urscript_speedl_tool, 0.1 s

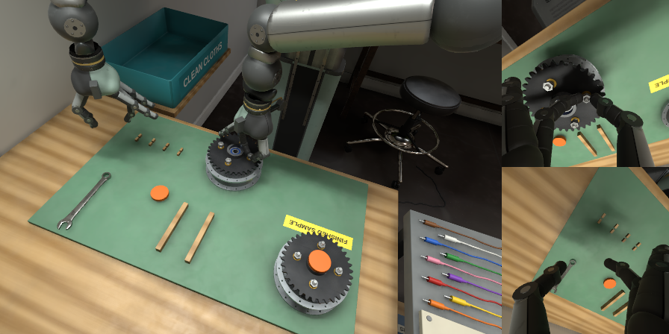R -293 480 534, 0 100 0, 94 0 35, 58, tips 0 -39 145, 23 99 132, 0 37 146, -23 101 131. L 52 525 495, 0 100 0, 62 0 -78, 8, tips 0 16 144, 23 -95 135, 0 -10 145, -23 -95 136. Base. Camera 626, 8 76 65, 99 -10 0

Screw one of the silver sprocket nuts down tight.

speedl(in_tool([0.000, 0.000, 0.000, 0.00, 0.00, 0.00]), a=5) # right
rq_move(137) # right
set_thumb([0.000, 0.000, 0.000]) # right
set_index([0.000, 0.000, 0.000]) # right
set_middle([0.000, 0.000, 0.000]) # right
set_ring([0.000, 0.000, 0.000]) # right
speedl(in_tool([0.000, 0.000, 0.000, 0.00, 0.01, 2.14]), a=5) # left
rq_move(255) # left
set_thumb([0.000, -0.016, -0.007]) # left
set_index([0.000, 0.037, 0.028]) # left
set_middle([0.000, 0.000, 0.000]) # left
set_ring([0.000, 0.013, 0.001]) # left
set_base([0.000, 0.000, 0.00])
